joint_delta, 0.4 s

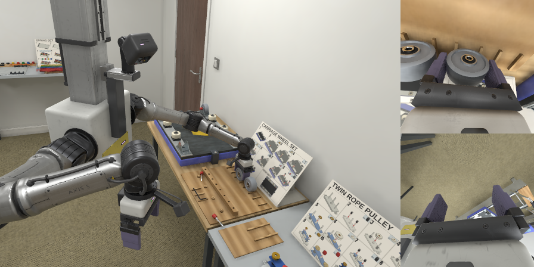R joints 151 73 -130 107 111 -104 31, 407 -448 438, 0 0 -100, 0 -100 0, 94. L joints 57 46 -65 67 70 -82 55, 598 411 46, 0 0 -100, -60 80 0, 76. Torso joints 345. Base. Camera 617 -883 932, -18 87 -46, 97 24 7

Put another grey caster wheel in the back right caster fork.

R500500500500500501500500 L510509505518503482507490 B500500500
